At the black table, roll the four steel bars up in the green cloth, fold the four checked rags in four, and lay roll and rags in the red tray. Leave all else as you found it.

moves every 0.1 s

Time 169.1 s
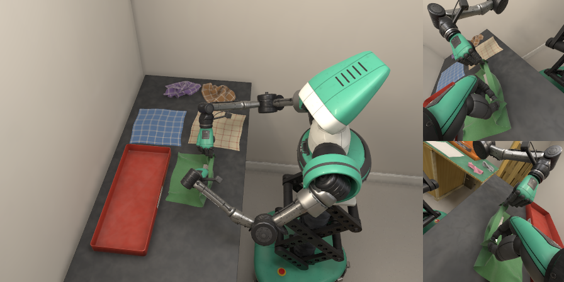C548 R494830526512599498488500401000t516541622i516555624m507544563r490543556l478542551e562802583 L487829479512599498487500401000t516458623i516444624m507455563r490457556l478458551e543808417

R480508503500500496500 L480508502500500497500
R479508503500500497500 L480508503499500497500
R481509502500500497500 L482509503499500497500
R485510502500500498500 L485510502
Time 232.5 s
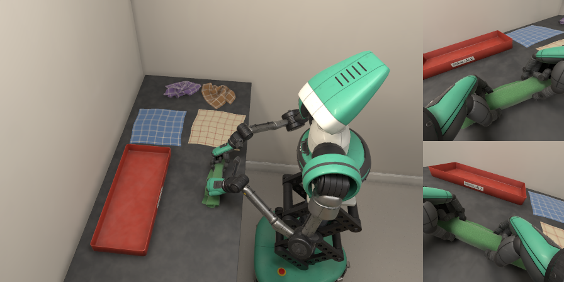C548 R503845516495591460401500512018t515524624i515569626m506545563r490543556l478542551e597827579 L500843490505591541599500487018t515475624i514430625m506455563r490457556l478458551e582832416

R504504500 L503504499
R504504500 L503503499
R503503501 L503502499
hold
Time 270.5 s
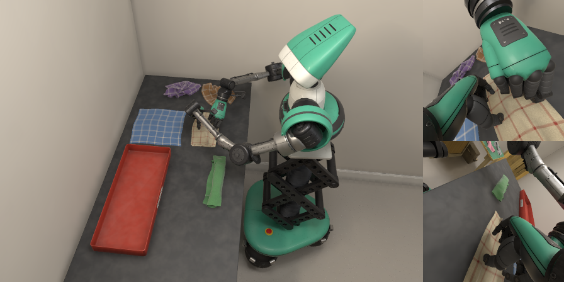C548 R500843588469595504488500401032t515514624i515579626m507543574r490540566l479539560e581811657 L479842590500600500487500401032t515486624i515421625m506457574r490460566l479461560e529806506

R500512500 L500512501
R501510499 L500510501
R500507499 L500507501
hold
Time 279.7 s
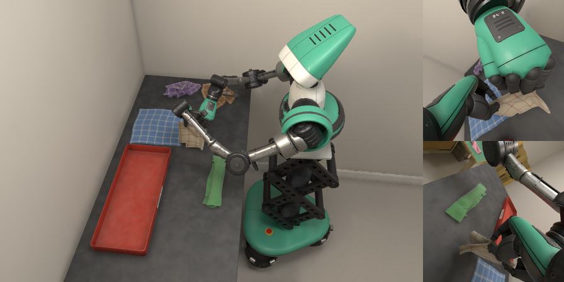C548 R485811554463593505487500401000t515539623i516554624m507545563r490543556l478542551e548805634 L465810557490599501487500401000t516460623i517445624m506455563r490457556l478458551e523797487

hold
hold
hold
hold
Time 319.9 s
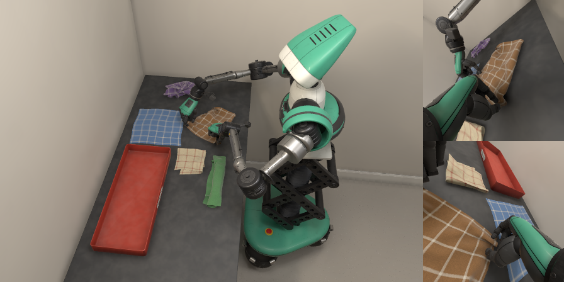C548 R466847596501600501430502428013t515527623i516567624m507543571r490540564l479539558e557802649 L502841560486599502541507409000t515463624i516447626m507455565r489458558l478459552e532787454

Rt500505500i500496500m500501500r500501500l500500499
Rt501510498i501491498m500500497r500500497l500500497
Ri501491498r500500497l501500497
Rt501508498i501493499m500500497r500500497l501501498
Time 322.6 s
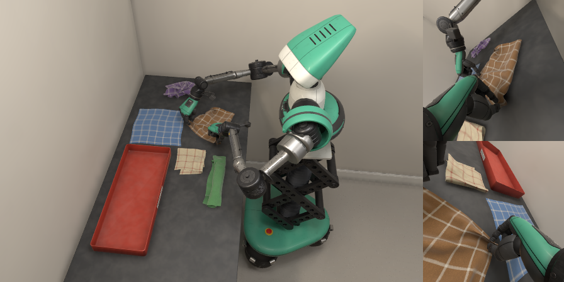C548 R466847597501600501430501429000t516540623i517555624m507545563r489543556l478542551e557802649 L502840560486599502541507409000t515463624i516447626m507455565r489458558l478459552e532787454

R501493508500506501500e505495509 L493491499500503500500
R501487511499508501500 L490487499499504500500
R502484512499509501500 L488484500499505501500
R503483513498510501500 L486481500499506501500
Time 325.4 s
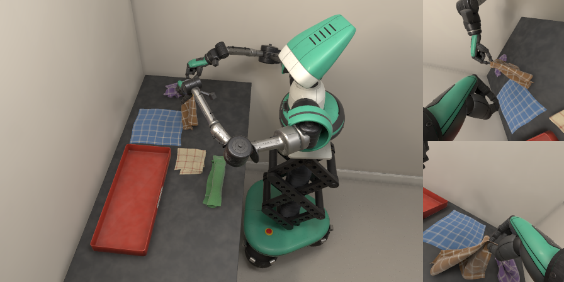C548 R469795620472595486404474512000t515540623i517555624m507545563r489543556l478542551e571789667 L462781564458591505488500401000t514460623i517450625m507455563r490457556l478458551e519760470

Lt502488496i502513495
hold
Li502513495
Lt502491497i502510496m500499499r500499498l500499499
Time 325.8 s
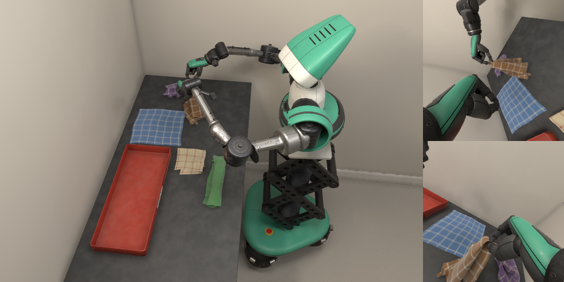C548 R469795620473595486404474512000t515540623i517555624m507545563r489543556l478542551e571790667 L462781564458591505488500401000t514460624i517451625m507455563r490457556l478458551e519760470

Lt501498499i501503499r500500499l500500499
Lt501497499i501501499m500501502r500501502l501501501
Lt501495499m499502504r500502504l501502503
Lm499501504l501501503
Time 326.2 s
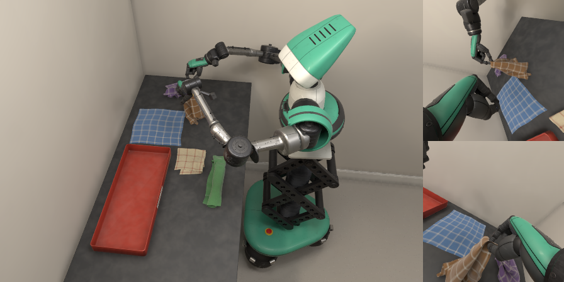C548 R469795620473595486404474512000t515540623i517555624m507545563r489543556l478542551e571790667 L462781564458591505488500401000t514462624i518452625m506456565r490458558l478459553e519760470

Lm500500503
Lt501496499i500499500m500500502r500500502l501500502
Lm500500502
Lm500500502r500501502l501501502
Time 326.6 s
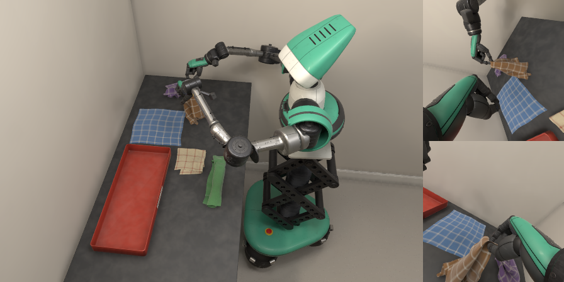C548 R469795620473595486404474512000t515540623i517555624m507545563r489543556l478542551e571790667 L462781564458591505488500401000t515462624i518451625m506456568r490458561l479460555e519760470

hold
Lt500496498m500500501l500500501
hold
hold
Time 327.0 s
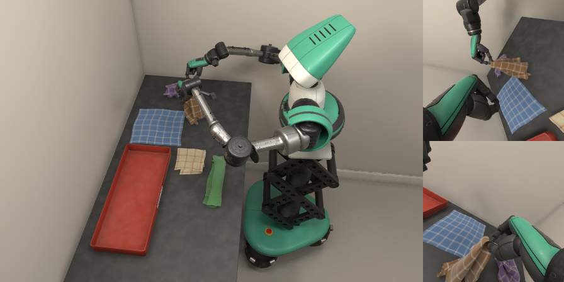C548 R469795620473595486404474512000t515540623i517555624m507545563r489543556l478542551e571790667 L462781564458591505488500401000t514462624i518451625m506456569r490459562l479460556e519760470

hold
Lm500500499r500499499l500500499
hold
hold
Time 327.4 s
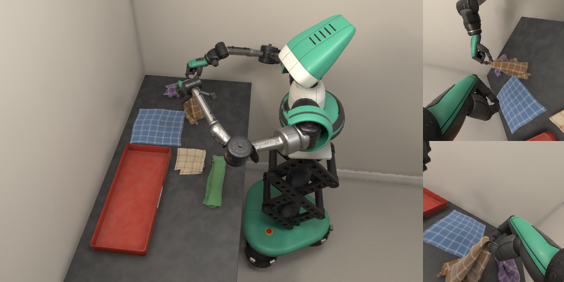C548 R469795620473595486404474512000t515540623i517555624m507545563r489543556l478542551e571790667 L462781564458591505488500401000t514462624i518451625m506456569r490459561l478460555e519760470

hold
hold
hold
hold
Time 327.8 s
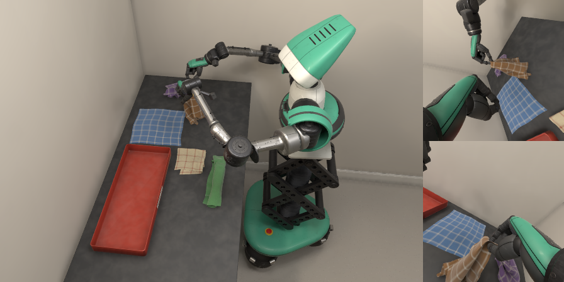C548 R469795620473595486404474512000t515540623i517555624m507545563r489543556l478542551e571790667 L462781564458591505488500401000t514462624i518451625m506456568r490459561l478460555e519760470

hold
hold
Lt500497499
hold
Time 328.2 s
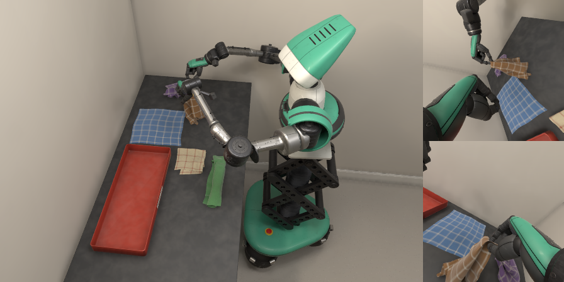C548 R469795620473595486404474512000t515540623i517555624m507545563r489543556l478542551e571790667 L462781564458591505488500401000t514463624i518451625m506456568r490459561l478460555e519760470

hold
Li500499500
hold
hold
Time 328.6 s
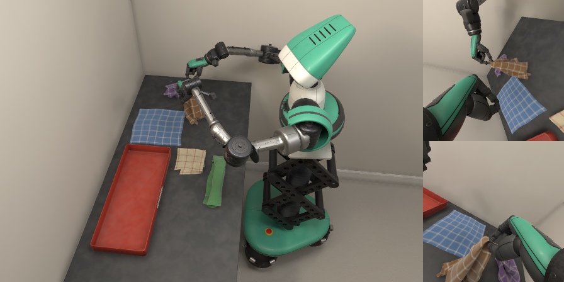C548 R469795620473595486404474512000t515540623i517555624m507545563r489543556l478542551e571790667 L462781564458591505488500401000t514463624i518452625m506456568r490459561l478460555e519760470

hold
Li500498500
R500499500
R500498499 L501501500
R501496499500500501500 L503503501
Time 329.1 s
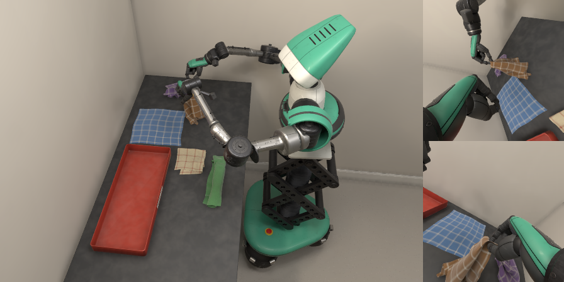C548 R469795620473595486404474512000t515540623i517555624m507545563r489543556l478542551e571790667 L462781564458591505488500401000t514463624i518451625m506456568r490459561l478460555e519761470

R502494499 L505506503500499500500t500499499i500495501m500500502r500501501l501500501
R502491499500500502500 L507509504500498500500t500503500i500490502m500501504r500502503l500500502
R502489499500500502500 L509512505500498500500t500506500i499486502m500500505r500501505
R503487498501500503500 L511514505500498500500t500503501i498490501l500500502
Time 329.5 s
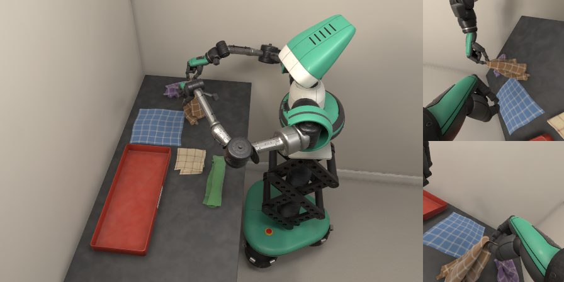C548 R469792619470594486405472512000t515540623i517555624m507545563r489543556l478542551e571789667 L465785565458591504490500401000t514465624i518446626m506457572r490460564l478460557e519762469

R503486498501500503500 L512514506500497500500t500505500i498490499m500500502
R503485498500500503500 L512515506500497500500t500502500i498492500l501500501
R503486499500500503500 L512515506500497500500t501504500i499492499l501500501
R503486498500500503500 L512516506500497500500t501501500i500498499
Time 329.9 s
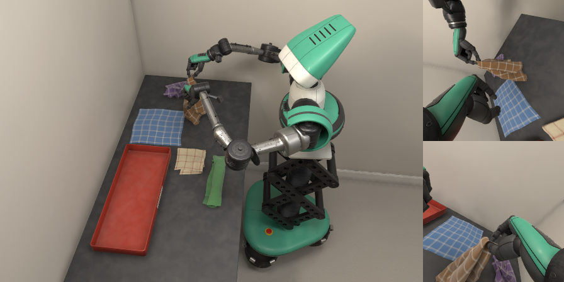C548 R470786618467593486406468512000t515540623i517555624m507545563r489543556l478542551e571788668 L469791568458591503494500400008t514470624i516436627m506457574r490460566l479460558e519764468

R503486498501500503500 L511515506500497500500t500505500i499496499l500501501
R503485498501500503500 L511515506500497500500
R503486498500500503500 L512515506500497500500t500505500i499494500
R503486498500500503500 L513515506500497500500t501504500i500495500
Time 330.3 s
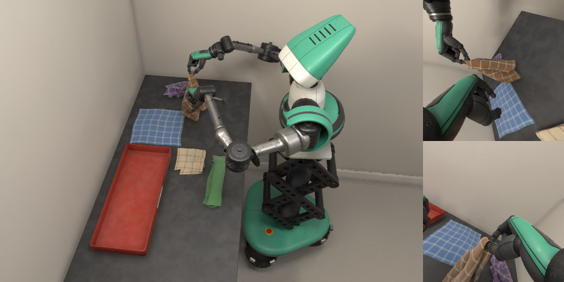C548 R471780618463592487407464512000t515540623i517555624m507545563r489543556l478542551e570787668 L474797570458591501498500400015t514474624i515432626m506457574r490460566l478461559e520766468

R503486498500500503500 L512515506500497500500t501504500i500495500
R503485498501500503500 L512515506500497500500t500504500i500495500
R503486498500500502500 L511515506500497500500t500504501i500496500e500502501
R503487498500500502500 L511513506t500505501i500496500
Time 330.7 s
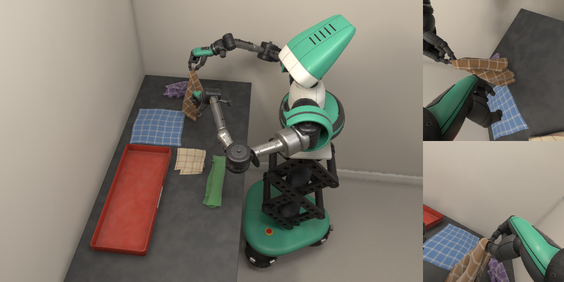C548 R472775617459590488409460511000t515540623i517555624m507545563r489543556l478542551e570786668 L478803572458591499502500400023t515479624i515426626m506457574r490460566l478461559e519768469

R502489499500500502500 L509510505500498500500t500503500
R502492499500500502500 L507509504t500502500
R501494499 L504506502
R501496499500500501500 L503504501500499500500
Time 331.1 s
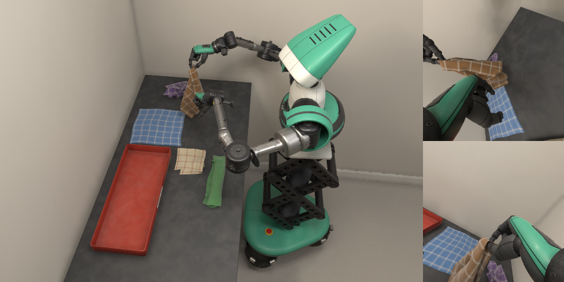C548 R473772617457589488410458511000t515540623i517555624m507545563r489543556l478542551e569785668 L481807574458591498504500400028t515482624i515423626m506457574r490460566l478461559e519769469

hold
Li500501500
hold
hold
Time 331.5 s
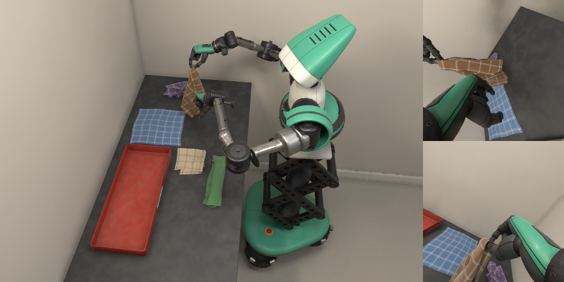C548 R473771616457589488410458511000t515540623i517555624m507545563r489543556l478542551e569785668 L482807574458591498505500400028t515483624i515424626m506457574r490460566l478461559e519769469

hold
hold
hold
hold
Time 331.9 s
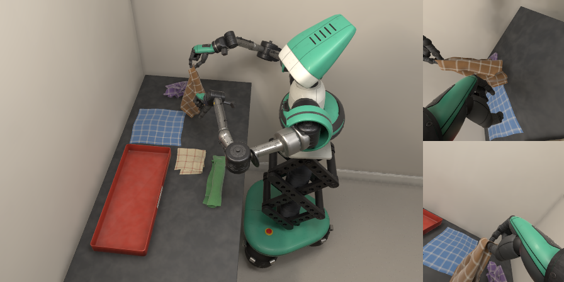C548 R473771616457589488410458511000t515540623i517555624m507545563r489543556l478542551e569785668 L482807574458591498505500400028t515483624i515424626m506457574r490460566l478461559e519769469

hold
hold
hold
hold
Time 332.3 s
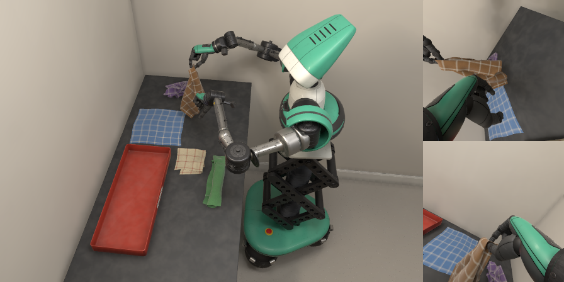C548 R473771616457589488410458511000t515540623i517555624m507545563r489543556l478542551e569785668 L482807574458591498505500400028t515483624i515424626m506457574r490460566l478461559e519769469

hold
hold
hold
hold
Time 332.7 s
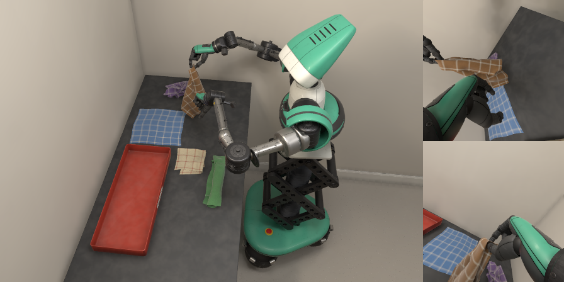C548 R473771616457589488410458511000t515540623i517555624m507545563r489543556l478542551e569785668 L482807574458591498505500400028t515483624i515424626m506457574r490460566l478461559e519769469

hold
hold
hold
R500500500501499500500 L501500500501499499500
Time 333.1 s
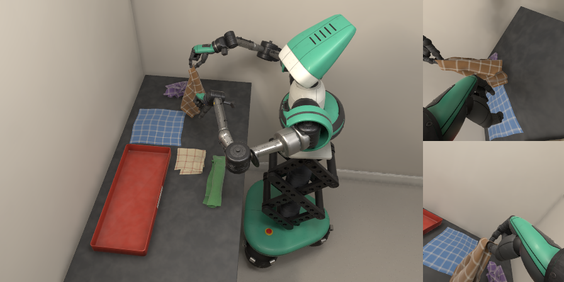C548 R473771616457589488410458511000t515540623i517555624m507545563r489543556l478542551e569785668 L482807574458591498505500400028t515483624i515424626m506457574r490460566l478461559e519769469

R499499499501497500500 L501501499501497498500
R498499499502494500500 L501502498501495496500
R497498498503491500500 L501503498502492494500
R496498497504489500500 L502505497503489491500
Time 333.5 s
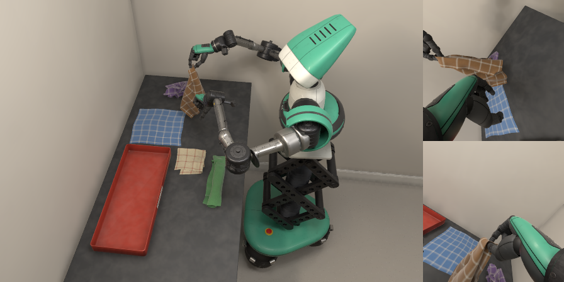C548 R472771616458590487409458504000t515540623i517555624m507545563r489543556l478542551e569784668 L482808574463593497512501401028t515483624i515424626m506457574r490460566l478461559e519770469

R495497496504487500500 L503506496503487489500
R494498496504485499500 L503506496504485488500
R494497496505484499500 L503506496504485488500
R494498496505484499500 L503507495504485488500
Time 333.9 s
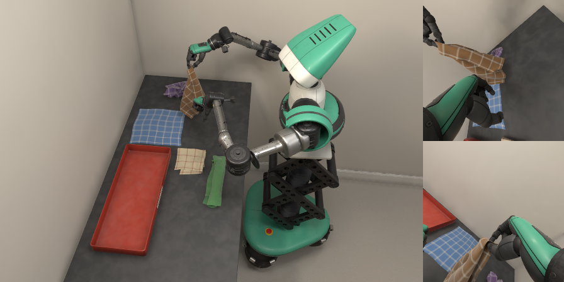C548 R470770614462591485410459483000t515540623i517555624m507545563r489543556l478542551e567783667 L484811572479598496531503405028t515483624i515424626m506457574r490460566l478461559e520772469

R494498496505484500500 L502507495504485488500
R496499496504486500500 L502507495504485488500
R498500495504488499500 L502507496505486488500e502504496
R501502495503491499500 L502508497507486488500e503505494
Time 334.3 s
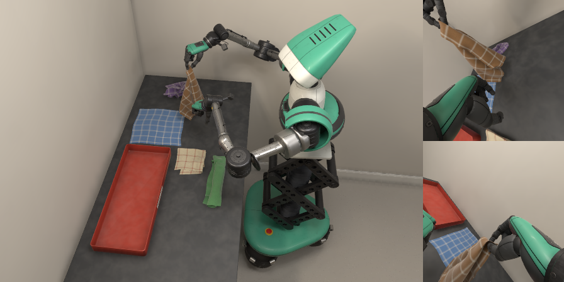C548 R468770612466592483415462463000t516540623i517555624m507545563r489543556l478542551e564783666 L485814570496600500550502413028t515483624i515424626m506457574r490460566l478461559e521774468

R503504496502493499500 L501507498509486489500
R507507496501496499500 L500507499510487490500
R509508496501498499500 L499507500511487490500
R511509495501500499500 L500508501511488490500
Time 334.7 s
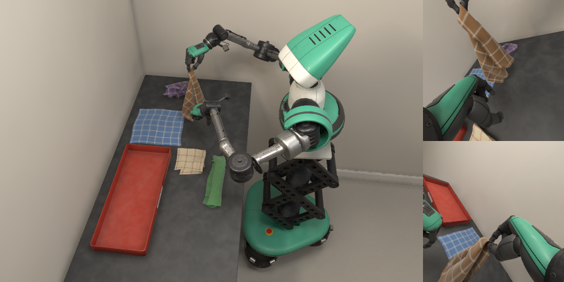C548 R470772611468593483418464457000t516540623i517555624m507545563r489543556l478542551e565784666 L486817570508599511564504423028t515483624i515424626m506457574r490460566l478461559e523778465

R511509495501500498500 L500508501512487490500
R511510495 L500508501512487491500
R511510495501500498500 L500509500512487491500
R511510496 L500508500512488490500
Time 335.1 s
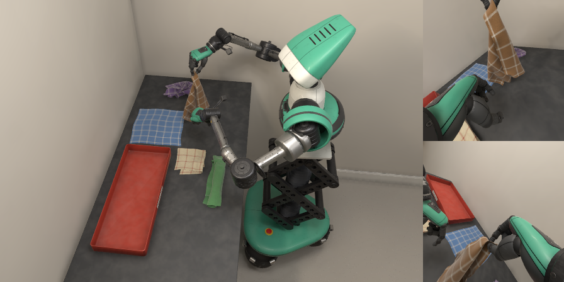C548 R475777609470594484417466456000t516540623i517555624m507545563r489543556l478542551e568784667 L486820572519593532578505438028t515483624i515424626m506457574r490460566l478461559e526783461

R511510495501500498500 L500508501512488490500
R511509495 L500508501511487490500
R510509496 L500509500511488491500
R509508496500500499500 L500507500510489492500
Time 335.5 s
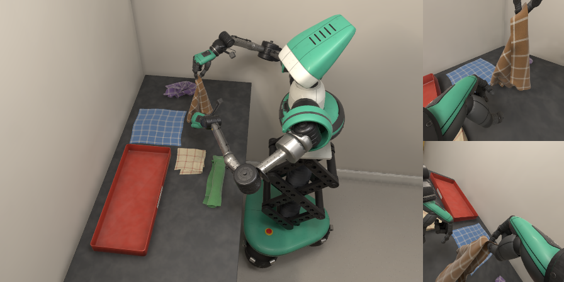C548 R479780607471595485416468456000t516540623i517555624m507545563r489543556l478542551e571785669 L486823573524583550588503453028t515483624i515424626m506457574r490460566l478461559e529788458

R507507497 L501506501508491494500
R505504498 L501504501506494496500
R503502499501499499500 L500503500504496497500
R502501499
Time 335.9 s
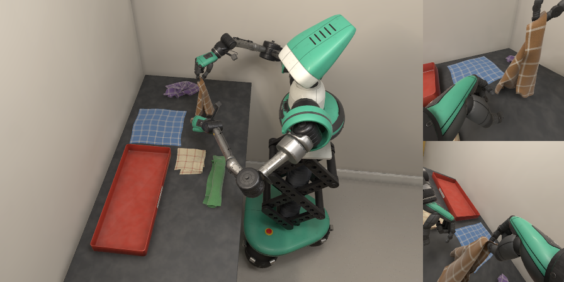C548 R481782606472595485416468456000t516540623i517555624m507545563r489543556l478542551e573786669 L486825573524577559592501461028t515483624i515424626m506457574r490460566l478461559e532791457

hold
hold
hold
hold
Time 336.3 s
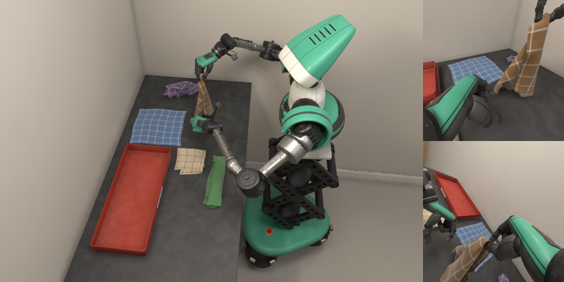C548 R481783606473595486416470455000t516540623i517555624m507545563r489543556l478542551e573785669 L486825573524576560593500462028t515483624i515424626m506457574r490460566l478461559e532791457

hold
hold
hold
hold
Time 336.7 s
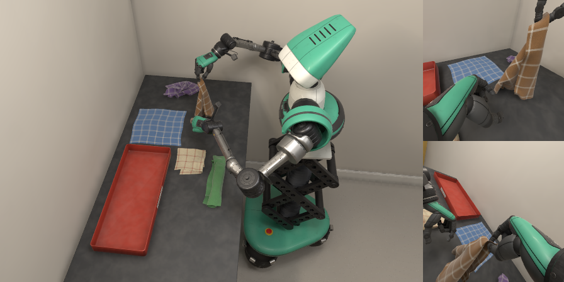C548 R481783606473595486416470455000t516540623i517555624m507545563r489543556l478542551e572785669 L486825573524576560593500462028t515483624i515424626m506457574r490460566l478461559e532791457

hold
hold
R501500498501499500500 L501500499
R502501497502497501500 L502501498501501500500t500499500
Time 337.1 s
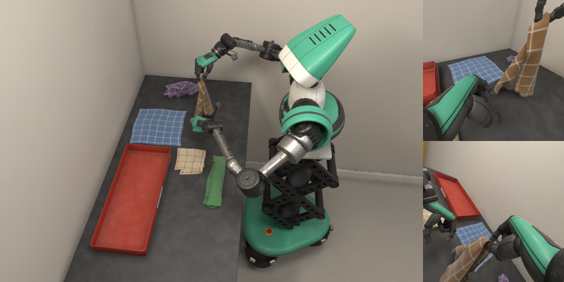C548 R482783606473595486416470455000t516540623i517555624m507545563r489543556l478542551e572785669 L486825573524576560593500462028t515483624i515424626m506457574r490460566l478461559e532791457

R504501494504494501500 L504501496501501501500
R505501491506491501500 L505502495502502501500
R506501488507489500500 L506502494503502501500e505497491
R507502487508487500500e492496497 L507503493503503501500t500498500i500502500
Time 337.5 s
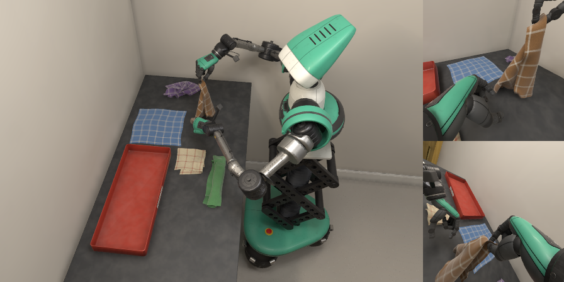C548 R483783603473596490422472444000t516540623i517555624m507545563r489543556l478542551e571785668 L488826571525575561592502460027t515482625i515424626m506457574r490460566l478461559e534791454

R507503487509487501500 L507503493503503501500t500499500i500501500
R507502487509486501500 L507503492504502501500t500499500i500501500
R508503487509486501500 L508504492504502501500
R508502487509486501500 L507503492503502501500
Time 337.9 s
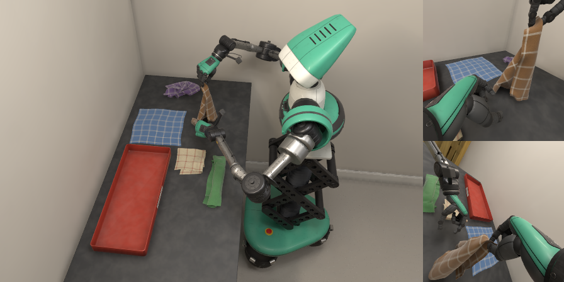C548 R486785598473596497435480427000t516540623i517555624m507545563r489543556l478542551e567784667 L491827568526573564590506458025t515481625i515425626m506457574r490460566l478461559e537790450

R507503488508488500500 L507503493503503501500
R506502490507490500500 L506502494503502501500
R504501492505492500500 L505502496502502501500
R503501495503495500500 L503501498
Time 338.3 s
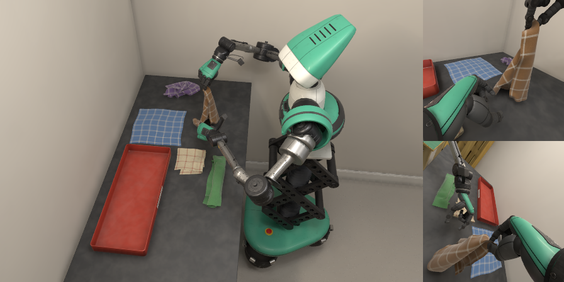C548 R488786594473596503446487417000t516540623i517555624m507545563r489543556l478542551e563784665 L493828566526571566589508455025t515481625i515425626m506457574r490460566l478461559e540790447

R501500498501497500500
hold
hold
hold
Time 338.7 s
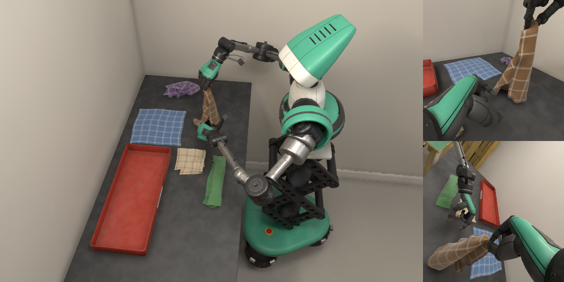C548 R489786594473596503449488415000t516540623i517555624m507545563r489543556l478542551e563784664 L493828566527571565589509455025t515481625i515425626m506457574r490460566l478461559e540790447

hold
hold
hold
hold
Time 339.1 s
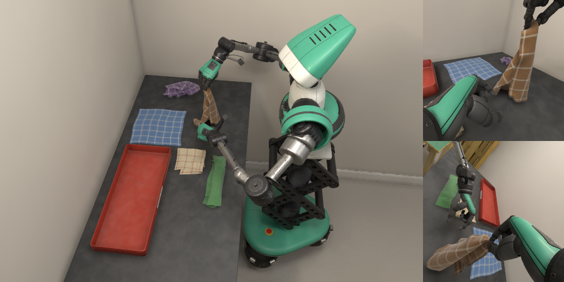C548 R489786593473596503449488415000t516540623i517555624m507545563r489543556l478542551e563784664 L493828566527571565589509455025t515481625i515425626m506457574r490460566l478461559e540790447

hold
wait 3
L500501501501501499500
L499502504502501498500
L498505507503502497500
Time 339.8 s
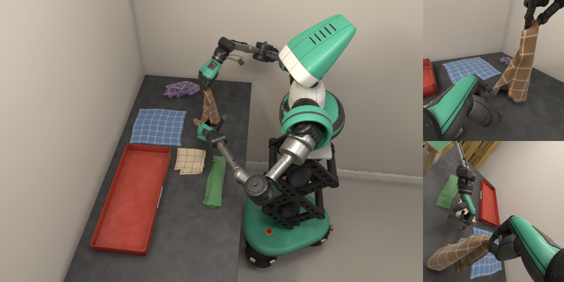C548 R489786593473596503449488415000t516540623i517555624m507545563r489543556l478542551e563784664 L493828567528569566588508454025t515481625i515425626m506457574r490460566l478461559e539790448

L498507510504502495500
L497507512505502494500
L497507513505502494500
L497508513506502494500
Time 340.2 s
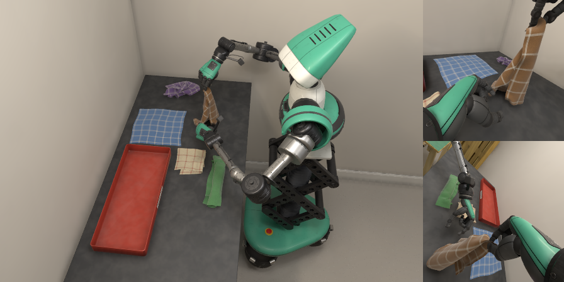C548 R489786594473596503449488415000t516540623i517555624m507545563r489543556l478542551e563784664 L493831571535563569587504452025t515481625i515425626m506457574r490460566l478461559e537793452

L497508513506503494500
L498507513505503494500
L499507513504502495500
L501506513503502497500
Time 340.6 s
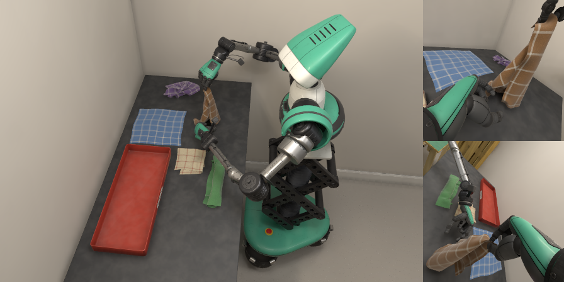C548 R489786594473596503449488415000t516540623i517555624m507545563r489543556l478542551e563784664 L492834577543555572586501448025t515481625i515425626m506457574r490460566l478461559e536798457

L503504512501501498500
L505502511500501499500
L505501511500501500500
L506502511500502500500
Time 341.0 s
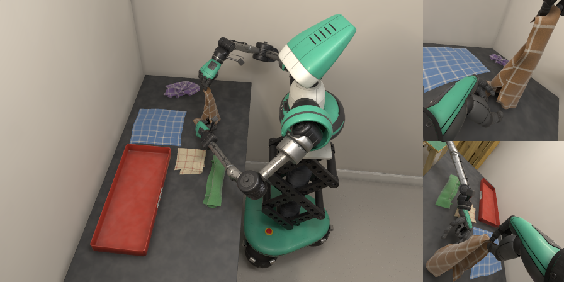C548 R489786594473596503449488415000t516540623i517555624m507545563r489543556l478542551e563784664 L494835581545553572585500447025t515481625i515425626m506457574r490460566l478461559e534800461

L505502511
L505502511500501500500
L505502511500501500500
L506503510e495500506
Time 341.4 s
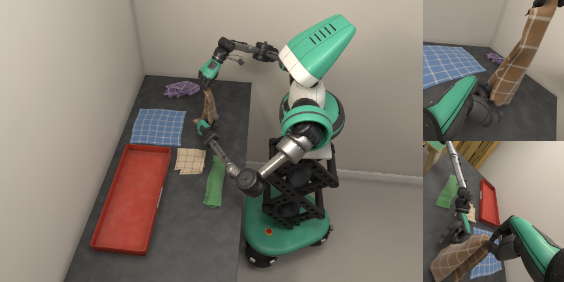C548 R489786594473596503449488415000t516540623i517555624m507545563r489543556l478542551e563784664 L496836586547553571584500445025t515481625i515425626m506457574r490460566l478461559e533801464

L505502509500501500500e495499506
L504501507500501500500
L502500505
hold
